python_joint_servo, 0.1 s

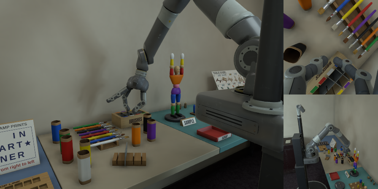R joints -8 39 2 102 12 43 -70, 616 170 123, 3 27 -96, 63 74 23, 11, tips 0 -18 176, 30 122 159, 0 16 178, -30 125 157. Torso joints 746. Base. Camera -312 593 403, 87 -45 -20, -46 -89 0
arm.servo_j([-0.142, 0.681, 0.038, 1.772, 0.212, 0.751, -1.224])
arm.gripper.move(0.011)
arm.move_thumb(0.000, -0.018, 0.176)
arm.move_index(0.030, 0.122, 0.159)
arm.move_middle(0.000, 0.016, 0.178)
arm.move_ring(-0.030, 0.125, 0.157)
torso.move(0.746)
base.move(0.000, 0.000, 0.000)

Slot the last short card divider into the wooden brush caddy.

arm.servo_j([-0.277, 0.601, -0.050, 1.904, 0.307, 0.617, -0.911])
arm.gripper.move(0.012)
arm.move_thumb(0.000, -0.018, 0.175)
arm.move_index(0.030, 0.126, 0.156)
arm.move_ring(-0.030, 0.124, 0.158)
